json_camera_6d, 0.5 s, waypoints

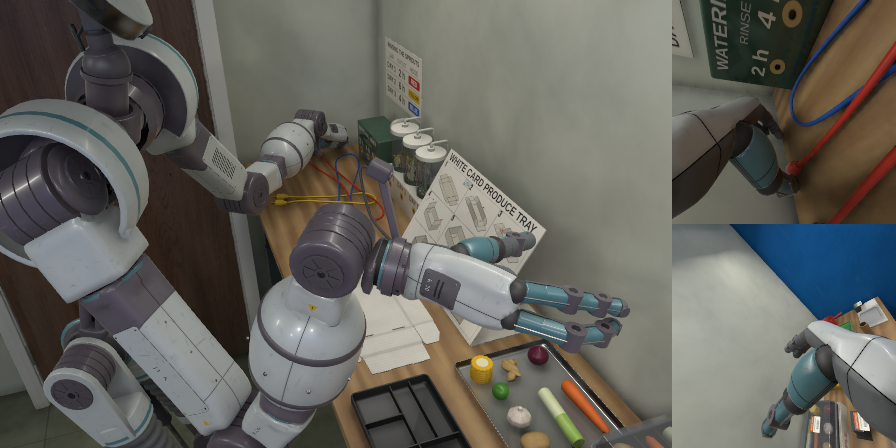R 246 56 655, 92 -5 38, 35 49 -80, 119, tips 21 -14 152, 30 130 154, 6 130 155. L -29 -275 2178, -25 31 92, -89 30 -34, 49, tips 21 -10 153, 22 -106 155, 8 -54 93. Base. Camera 1730, -6 -85 -53
{"right": {"position": [0.246, 0.056, 0.655], "rotation": [0.143, -0.870, -0.473, 0.352, 0.491, -0.797], "gripper": 0.119, "thumb": [0.021, -0.014, 0.152], "index": [0.030, 0.130, 0.154], "middle": [0.006, 0.130, 0.155]}, "left": {"position": [-0.029, -0.275, 2.178], "rotation": [0.377, 0.905, -0.198, -0.891, 0.297, -0.343], "gripper": 0.049, "thumb": [0.021, -0.010, 0.153], "index": [0.022, -0.106, 0.155], "middle": [0.008, -0.054, 0.093]}, "base": [0.000, 0.000, 0.000]}

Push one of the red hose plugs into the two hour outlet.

{"right": {"position": [0.245, 0.055, 0.655], "rotation": [0.143, -0.869, -0.473, 0.352, 0.491, -0.797], "gripper": 0.119, "thumb": [0.021, -0.014, 0.152], "index": [0.030, 0.130, 0.154], "middle": [0.006, 0.130, 0.155]}, "left": {"position": [-0.046, -0.286, 2.170], "rotation": [0.245, 0.938, -0.246, -0.962, 0.203, -0.181], "gripper": 0.024, "thumb": [0.024, -0.028, 0.133], "index": [0.025, -0.087, 0.136], "middle": [0.008, -0.054, 0.093]}, "base": [0.000, 0.000, 0.000]}
